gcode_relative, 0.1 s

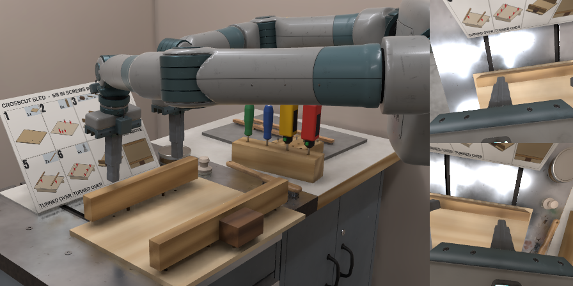R 624 -220 130, -1 1 -100, -52 -85 0, 0. L 747 -71 117, 8 -6 -99, -53 -85 0, 0. Base. Camera 314 1114 624, 15 -93 -32, -99 -16 1

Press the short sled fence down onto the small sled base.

T1 G91 G1 X2.1 Y-2.1 Z-5.8 A0.0 B0.0 C0.0 S0.2
T2 G91 G1 X0.4 Y-0.1 Z-0.4
